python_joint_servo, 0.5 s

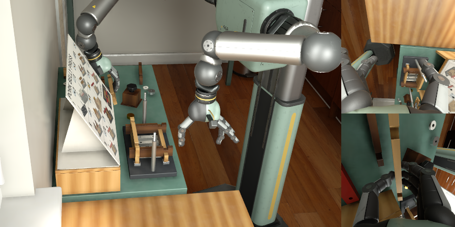R joints 99 39 -129 81 -72 31 -39, 481 -318 75, -39 10 -92, -89 21 40, 9, tips 0 -14 145, 23 13 146, 0 13 146, -23 12 147. L joints 131 60 -129 129 -76 14 -42, 414 308 223, 0 0 -100, 96 -27 0, 96, tips 0 58 145, 23 -102 129, 0 -56 147, -23 -102 129. Torso joints 763. Base. Camera 1033 1304 1078, -38 -74 -55, -91 42 6
right.servo_j([1.733, 0.676, -2.256, 1.417, -1.259, 0.545, -0.676])
right.gripper.move(0.009)
right.move_thumb(0.000, -0.014, 0.145)
right.move_index(0.023, 0.013, 0.146)
right.move_middle(0.000, 0.013, 0.146)
right.move_ring(-0.023, 0.012, 0.147)
left.servo_j([2.284, 1.042, -2.248, 2.245, -1.331, 0.238, -0.727])
left.gripper.move(0.096)
left.move_thumb(0.000, 0.058, 0.145)
left.move_index(0.023, -0.102, 0.129)
left.move_middle(0.000, -0.056, 0.147)
left.move_ring(-0.023, -0.102, 0.129)
torso.move(0.763)
base.move(0.000, 0.000, 0.000)

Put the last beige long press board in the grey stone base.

right.servo_j([2.033, 0.696, -2.325, 1.609, -1.341, 0.684, -0.596])
right.gripper.move(0.000)
right.move_thumb(0.000, 0.000, 0.139)
right.move_index(0.023, 0.006, 0.144)
right.move_middle(0.000, 0.005, 0.143)
right.move_ring(-0.023, 0.004, 0.144)
left.servo_j([2.282, 1.042, -2.250, 2.245, -1.329, 0.235, -0.727])
left.gripper.move(0.097)
left.move_thumb(0.000, 0.059, 0.146)
left.move_index(0.023, -0.103, 0.129)
left.move_ring(-0.023, -0.103, 0.129)
torso.move(0.764)
